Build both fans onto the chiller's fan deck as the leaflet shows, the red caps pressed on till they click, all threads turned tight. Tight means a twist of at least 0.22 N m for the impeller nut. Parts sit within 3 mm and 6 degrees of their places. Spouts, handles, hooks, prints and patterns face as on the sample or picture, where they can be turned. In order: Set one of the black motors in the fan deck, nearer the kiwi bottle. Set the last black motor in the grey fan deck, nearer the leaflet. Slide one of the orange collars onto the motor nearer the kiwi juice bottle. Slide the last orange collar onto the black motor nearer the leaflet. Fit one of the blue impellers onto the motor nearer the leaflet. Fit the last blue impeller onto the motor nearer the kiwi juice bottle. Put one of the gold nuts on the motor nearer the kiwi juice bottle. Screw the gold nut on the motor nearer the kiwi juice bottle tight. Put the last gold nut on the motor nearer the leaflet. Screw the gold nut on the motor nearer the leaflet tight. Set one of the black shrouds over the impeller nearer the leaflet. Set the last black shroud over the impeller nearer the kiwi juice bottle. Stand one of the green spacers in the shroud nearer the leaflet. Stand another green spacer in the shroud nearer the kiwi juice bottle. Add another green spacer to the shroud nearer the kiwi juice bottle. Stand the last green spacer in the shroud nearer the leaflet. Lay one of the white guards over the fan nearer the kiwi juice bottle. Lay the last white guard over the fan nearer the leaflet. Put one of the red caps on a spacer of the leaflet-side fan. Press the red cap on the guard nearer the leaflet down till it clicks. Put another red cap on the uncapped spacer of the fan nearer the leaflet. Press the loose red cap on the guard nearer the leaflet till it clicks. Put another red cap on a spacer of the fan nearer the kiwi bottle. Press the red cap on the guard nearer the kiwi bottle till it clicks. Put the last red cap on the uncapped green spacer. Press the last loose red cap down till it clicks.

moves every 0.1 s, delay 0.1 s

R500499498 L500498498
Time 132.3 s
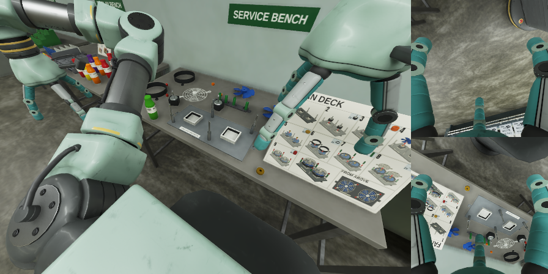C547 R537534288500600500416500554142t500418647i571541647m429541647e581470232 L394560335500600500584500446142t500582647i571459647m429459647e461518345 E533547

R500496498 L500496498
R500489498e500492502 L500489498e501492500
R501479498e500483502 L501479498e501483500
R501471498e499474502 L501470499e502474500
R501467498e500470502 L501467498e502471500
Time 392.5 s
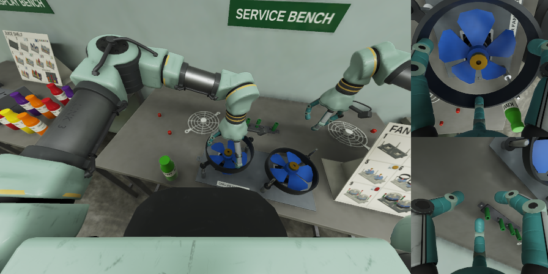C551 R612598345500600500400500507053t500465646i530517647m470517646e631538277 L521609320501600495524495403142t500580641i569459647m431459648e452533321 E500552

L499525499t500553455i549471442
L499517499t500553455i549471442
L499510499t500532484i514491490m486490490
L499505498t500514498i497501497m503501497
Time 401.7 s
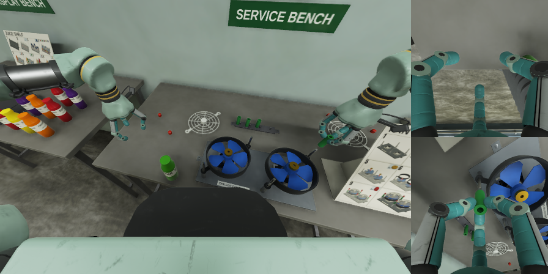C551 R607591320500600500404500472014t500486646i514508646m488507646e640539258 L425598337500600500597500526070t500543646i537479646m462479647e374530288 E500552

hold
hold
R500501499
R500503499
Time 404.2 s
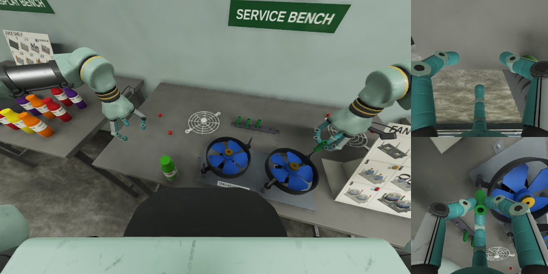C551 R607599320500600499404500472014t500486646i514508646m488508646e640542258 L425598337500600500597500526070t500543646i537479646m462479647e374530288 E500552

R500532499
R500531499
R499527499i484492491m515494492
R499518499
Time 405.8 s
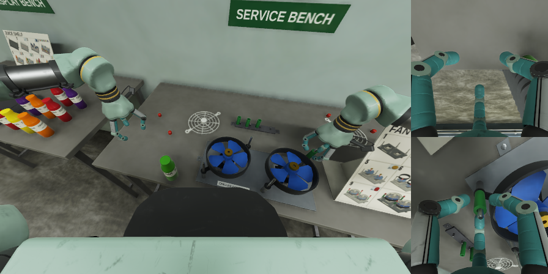C551 R607614320500600499404500472035t500475646i522512646m478513646e640545258 L425598337500600500597500526070t500543646i537479646m462479647e374530288 E500552

R497457502e498485504
R493445506e496480509
R481454521500498500500e489480528
R467472536500494500500e480481547
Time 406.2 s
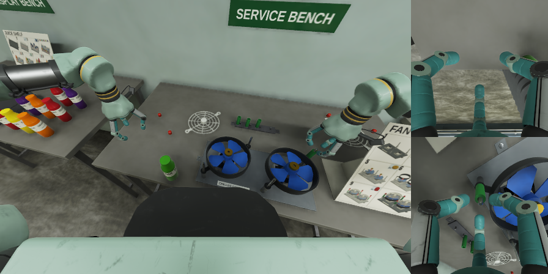C551 R607603321500600500404500472035t500474646i522513646m478513646e640542258 L425598337500600500597500526070t500543646i537479646m462479647e374530288 E500552

R456492549500487500500e471487563
R451505556500479500500e465493568
R449513557500472500500e460497568
R449516557501467500500e456498565
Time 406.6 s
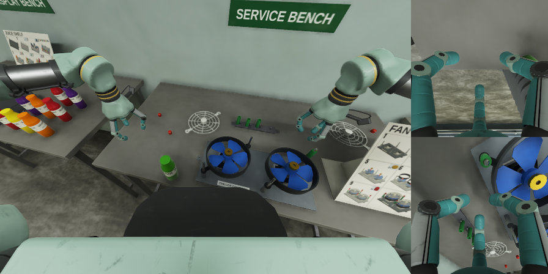C551 R596598334500600499407500462035t500474646i522513646m478513646e633537274 L425598337500600500597500526070t500543646i537479646m462479647e374530288 E500552

R449519555501464500500e453502561
R450520555501463500500
R450522555501463500500
R451522556501464500500
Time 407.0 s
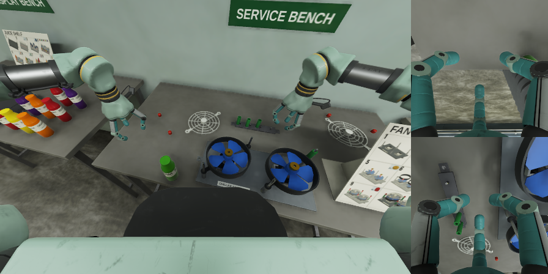C551 R579604354500600499430499428035t500474646i522513646m478513646e615537297 L425598337500600500597500526070t500543646i537479646m462479647e374530288 E500552

R451524555501465500500
R453525554501466500500
R458524546501472500500
R467521536501479500500
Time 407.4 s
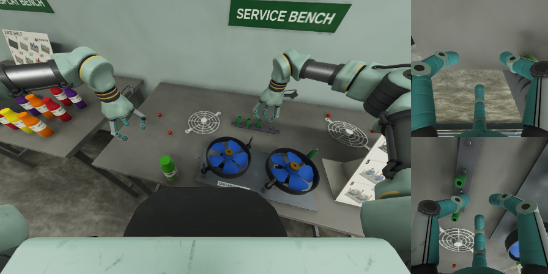C552 R566611369500600499457499409035t500474646i522513646m478513646e601540308 L425598337500600500597500526070t500543646i537479646m462479647e374530288 E500552

R478514523501487500500
hold
hold
hold
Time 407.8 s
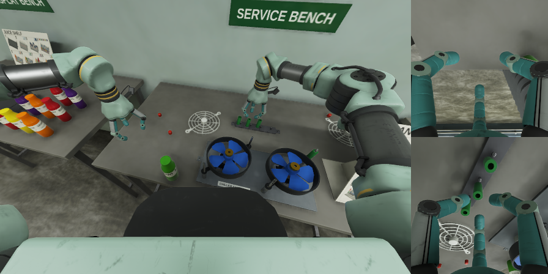C552 R558616378501600499475499403035t500474646i522513646m478513646e588544315 L425598336500600500597500526070t500543646i537479646m462479647e375530287 E500552

hold
hold
hold
hold
R501506498
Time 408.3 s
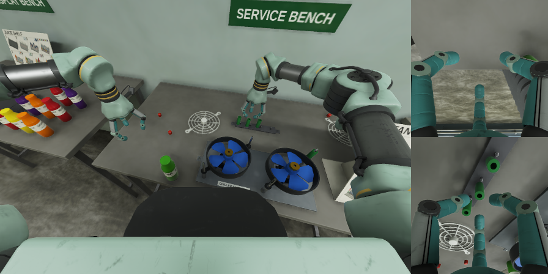C552 R557617379500600500476500403035t500474646i522513646m478513646e587545316 L425598337500600500597500526070t500543646i537479646m462479647e374530287 E500552

R502513498
R503523498
R502527499t500504500i497498500m503498500
R501526499t500511500i490494500m510494500
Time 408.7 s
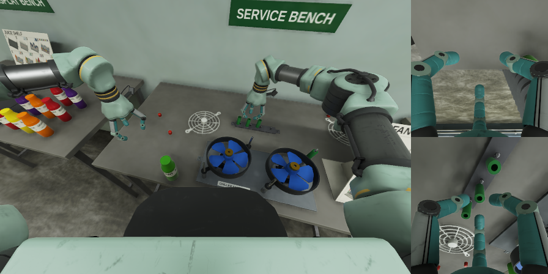C552 R557620379500600500476500403035t500474646i522513646m478513646e587547316 L425598337500600500597500526070t500543646i537479646m462479647e375530288 E500552

R501519499t500511500
R501511498t500502499i497499499m502499499
Rt500506497i492496496m507496496
Rt500509496i488493493m512493494
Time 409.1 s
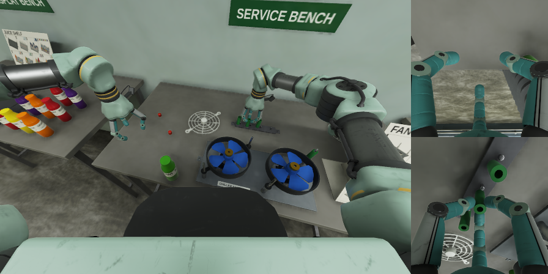C552 R558627379500600500476500403017t500484646i514508647m485508646e586551316 L425598337500600500597500526070t500543646i537479646m462479647e374530287 E500552

Rt500512495i485491492m515492493
Rt500510496i486492493
hold
Rm513493493
hold
R501498498
R501488498
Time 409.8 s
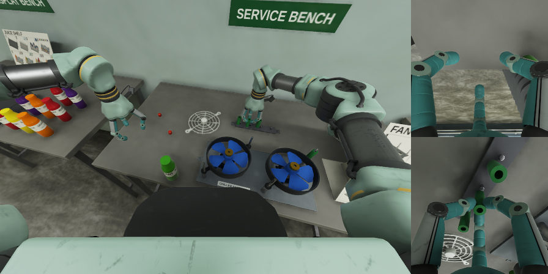C552 R558628379501600500476500403014t500485645i513507646m487507645e586551316 L425598337500600500597500526070t500543646i537479646m462479647e375530288 E500552

R499475496
R490460487
R480452474501499501500
R469453459500498500500
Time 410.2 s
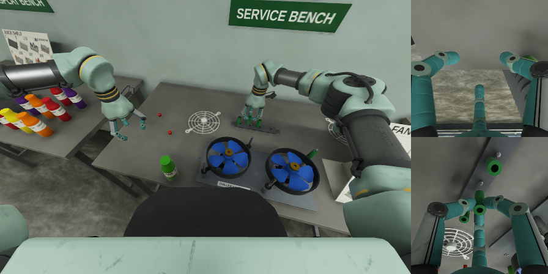C552 R556620377500600500476500403014t500485646i513507646m487507645e587548315 L425598336500600500597500526070t500543646i537479646m462479647e374530287 E500552

R462459450500497500500
R457466444500496500500
R455471442500496500500
R454474440499496500500
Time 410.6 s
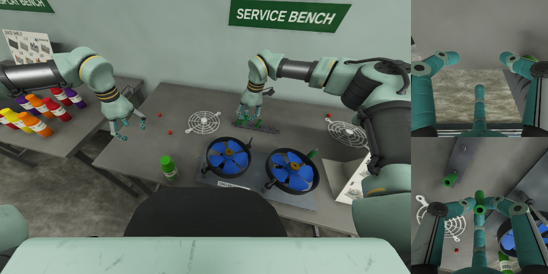C551 R543607361500600501479501402014t500485645i513507646m487507645e594537313 L425598337500600500597500526070t500543646i537479646m462479647e374530288 E500552

R453476440499496500500
R453478439499496500500
R453479439500495500500
R453481439500495500500
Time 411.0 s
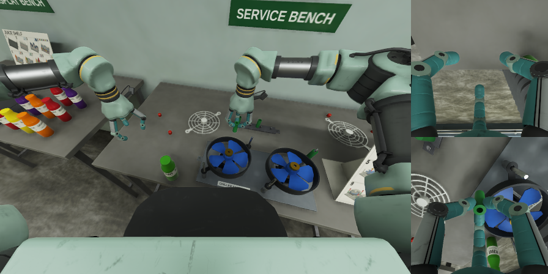C552 R528600343501600501484501401014t500485645i513507646m487507645e591532313 L425598337500600500597500526070t500543646i537479646m462479647e375530288 E500552

R453481439499495500500
R453482439499496501500
R453482439499496501500
R453483439500496501500
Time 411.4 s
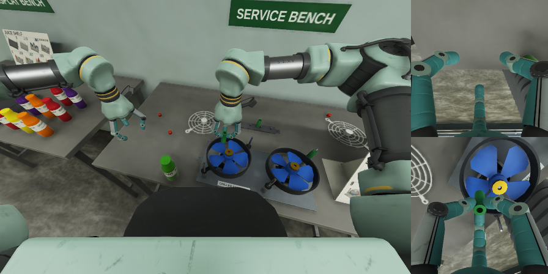C551 R515596327501600501488501401014t500485645i513507646m487507645e585530315 L425598337500600500597500526070t500543646i537479646m462479647e375530288 E500552

R454484440500496500500
R460487446499497500500
R468490456499497500500
R480493471
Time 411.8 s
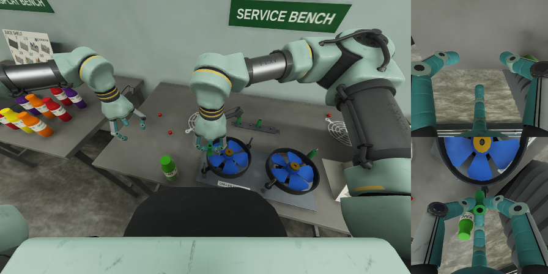C551 R500591308501600501492501400014t500485645i513507646m487507645e569527319 L425598337500600500597500526070t500543646i537479646m462479647e375530288 E500552

hold
Ri486493492m513494493
hold
hold
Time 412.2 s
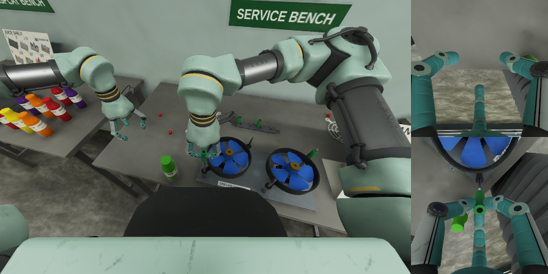C551 R497590305501600500493500400014t500485645i513507646m487507645e565527320 L425598337500600500597500526070t500543646i537479646m462479647e375530288 E500552

hold
hold
R500499499
R501500499
R501503499
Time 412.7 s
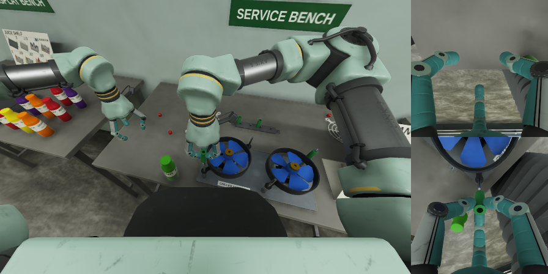C551 R497590305501600500493500400014t500485645i513507646m487507645e565527320 L425598337500600500597500526070t500543646i537479646m462479647e375530288 E500552

R501505499
R501506499
R501507499
R501507499
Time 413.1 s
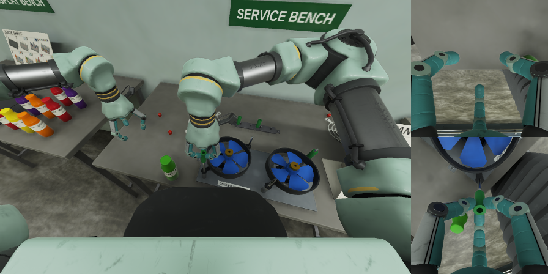C551 R497592305500600500493500400014t500485645i513507646m487507645e565528320 L425598337500600500597500526070t500543646i537479646m462479647e375530288 E500552

R501507499
R501507499
R502507499
R502507499500500499500
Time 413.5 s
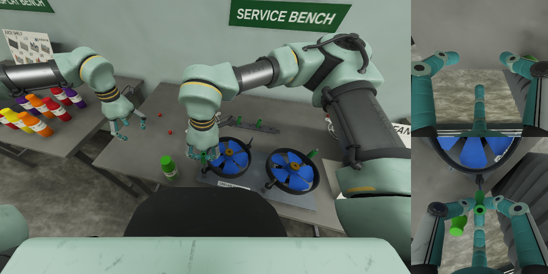C551 R497594305501600500493500400014t500485645i513507646m487507645e565530320 L425598337500600500597500526070t500543646i537479646m462479647e375530288 E500552

R502507499
R501507499
R501506499
R501504498
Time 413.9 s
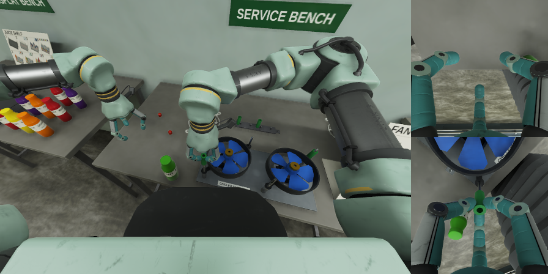C551 R497597305501600500493500400014t500485645i513507646m487507645e564531321 L425598337500600500597500526070t500543646i537479646m462479647e375530288 E500552

hold
hold
Ri486494492m514495493
R501499499
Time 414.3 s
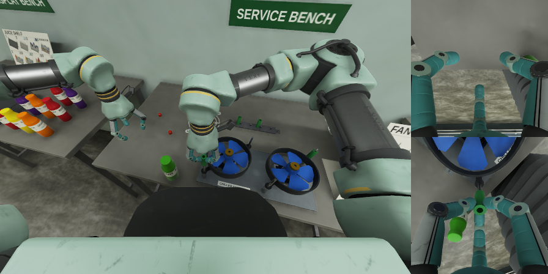C551 R497598305502600500493500400014t500485645i513507646m487507645e564532321 L425598337500600500597500526070t500543646i537479646m462479647e375530288 E500552

hold
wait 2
R502499499
hold
R502500499
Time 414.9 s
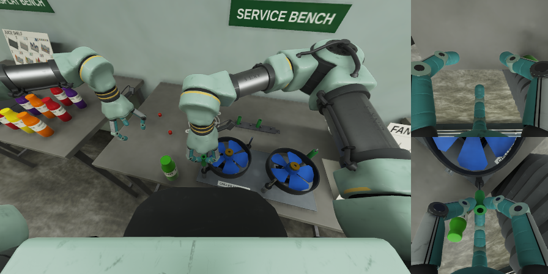C551 R497598305502600500493500400014t500486645i513508646m487508645e564532321 L425598337500600500597500526070t500543646i537479646m462479647e375530288 E500552

hold
hold
hold
R501508499
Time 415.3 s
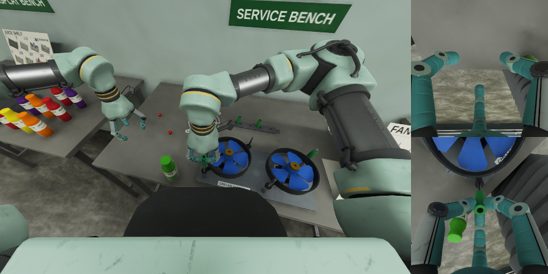C551 R497598305502600500493500400014t500486645i513508646m487508645e564532321 L425598337500600500597500526070t500543646i537479646m462479647e375530288 E500552

R501517499
R502527499
R502532499
R501531499
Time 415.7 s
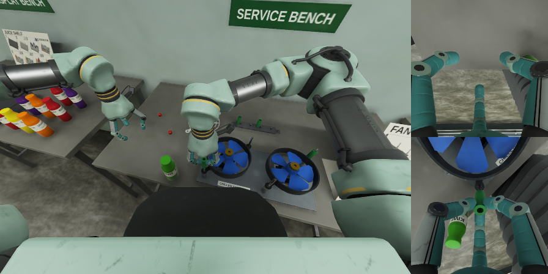C551 R498605305501600500493500400014t500486645i513508646m487508645e564537321 L425598337500600500597500526070t500543646i537479646m462479647e375530288 E500552

R501527498
R501519498
R501512498t500507497i489495495m510495495
R501506499t500502499i496498498m504498498
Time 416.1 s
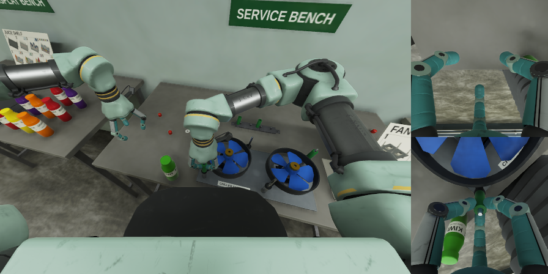C551 R498612305502600500493500400014t500486645i513508646m487508645e564541322 L425598337500600500597500526070t500543646i537479646m462479647e375530288 E500552

R501503499t500499500i501500500m499500500
Rt500498500i502501500m498501500
Rt500497500i503502500m497502500
Rt500496500i503502500m497502500
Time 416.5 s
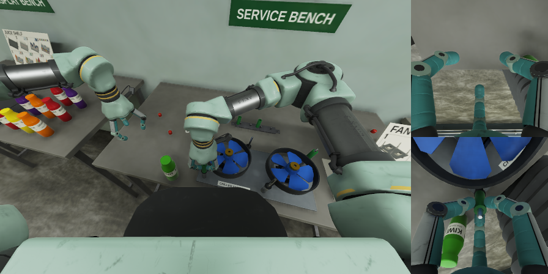C551 R497613305502600500493500400018t500484646i515508646m485509646e564543322 L425598337500600500597500526070t500543646i537479646m462479647e375530288 E500552

Rt500492500i507504500m493504500
Rt500493501m494503501
hold
R501497498t500497501i502501501
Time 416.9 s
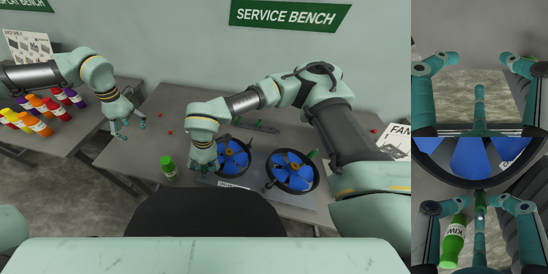C551 R498613305502600500493500400032t500476646i521512646m480512646e564543322 L425598337500600500597500526070t500543646i537479646m462479647e375530288 E500552

R501487498
R501474499
R502456500
R506444503
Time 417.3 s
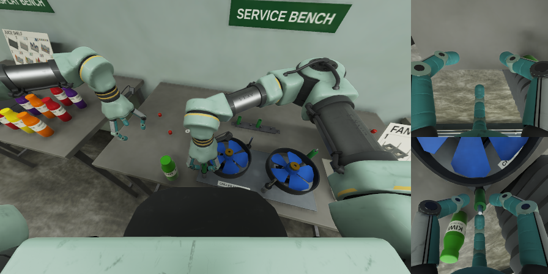C551 R498608305502600500493500400035t500474647i522513647m478513646e564539322 L425598337500600500597500526070t500543646i537479646m462479647e375530288 E500552

R519446515
R533458529
R545473541
R552485548
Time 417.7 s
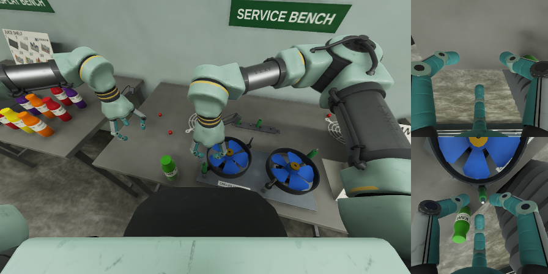C551 R503594311501600500493500400035t500474647i522513647m478513646e570530320 L425598337500600500597500526070t500543646i537479646m462479647e375530288 E500552

R555494551
R555499551
R555502551
R555505551501500500500
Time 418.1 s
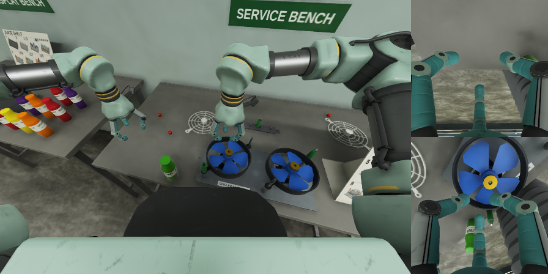C552 R519592326501600499493499400035t500474647i522513647m478513646e585527314 L425598337500600500597500526070t500543646i537479646m462479647e375530288 E500552

R555507551
R555509551
R555511551
R555514550
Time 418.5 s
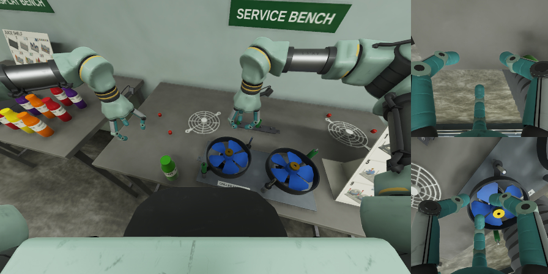C551 R535595343501600500493500400035t500474647i522513647m478513646e596528310 L425598337500600500597500526070t500543646i537479646m462479647e375530288 E500552

R554516550
R553518549
R553520549501500501500
R552524548
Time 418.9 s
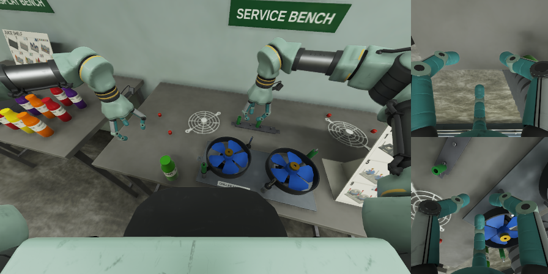C551 R552600358501600500493500400035t500474647i522513647m478513646e600531308 L425598337500600500597500526070t500543646i537479646m462479647e374530288 E500552

R550529546
R546534543
R537536533
R525534522
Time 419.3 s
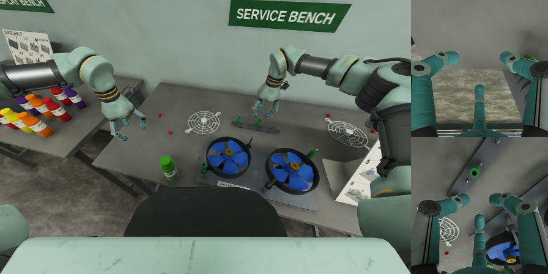C552 R568611374499600500493500400035t500474647i522513647m478513646e598540310 L425598337500600500597500526070t500543646i537479646m462479647e374530288 E500552

R514524511
hold
hold
hold
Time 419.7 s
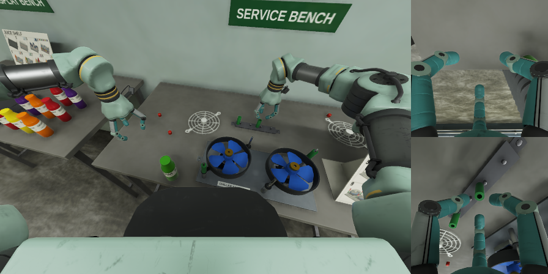C552 R572617377500600500493500400035t500474647i522513647m478513646e596544311 L425598336500600500597500526070t500543646i537479646m462479647e374530287 E500552

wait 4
R499498498
hold
hold
hold
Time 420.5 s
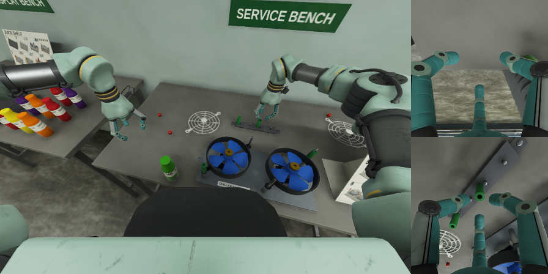C552 R571617377500600500493500400035t500474647i522513647m478513646e596544312 L425598337500600500597500526070t500543646i537479646m462479647e374530288 E500552

hold
R500506498
R500513498
R501523498
R501527499t500505500i496498500m503498500
R501525499t500512500i490494500m510494500
